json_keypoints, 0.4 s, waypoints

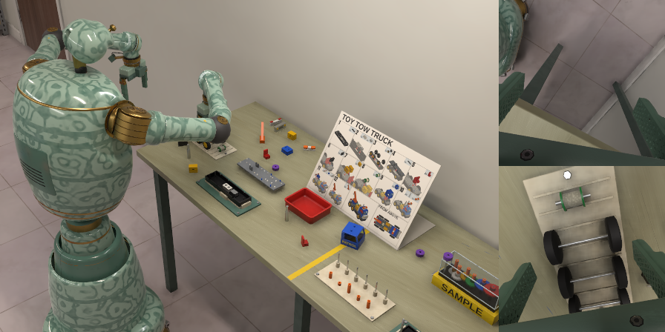R 559 -107 76, 0 -1 -100, -98 18 0, 98. L 479 244 151, 0 0 -100, 98 19 0, 110. Base. Camera -928 -1592 1410, 61 54 -58, 66 -75 0
{"right": {"points": [558.3, -106.3, 196.0, 616.4, -118.0, 76.2, 500.8, -96.3, 75.8]}, "left": {"points": [479.7, 243.5, 271.3, 543.2, 256.2, 151.2, 415.6, 231.4, 151.4]}, "base": [0.0, 0.0, 0.000]}

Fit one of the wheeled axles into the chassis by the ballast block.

{"right": {"points": [556.0, -109.9, 164.7, 614.1, -121.7, 44.9, 498.5, -99.9, 44.5]}, "left": {"points": [479.5, 243.2, 271.3, 543.0, 255.9, 151.2, 415.4, 231.0, 151.5]}, "base": [-0.1, 0.2, 0.000]}
